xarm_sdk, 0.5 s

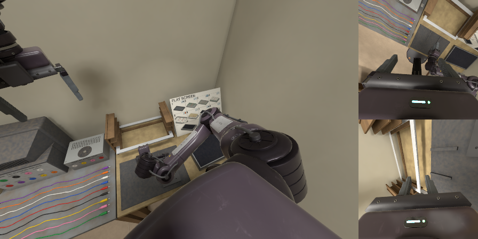R 466 -139 180, 66 -26 -71, -65 26 -71, 36. L 512 24 579, 0 0 -100, 0 -100 0, 110. Base. Head -43 47. Camera 115 -55 780, 50 -46 -73, -68 -73 0
right.set_servo_cartesian([466.3, -138.7, 180.2, -134.9, 0.1, -111.8])
right.set_gripper_position(280)
left.set_servo_cartesian([512.2, 24.4, 578.5, -179.9, 0.1, 0.0])
left.set_gripper_position(850)
base.move(0.0, 0.0, 0.0)
head.move(-42.8, 47.0)

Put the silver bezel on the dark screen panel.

right.set_servo_cartesian([482.2, -142.9, 171.5, -140.4, 0.3, -111.8])
left.set_servo_cartesian([512.0, 24.2, 578.7, -179.9, 0.1, 0.0])
base.move(-0.1, 0.1, 0.0)
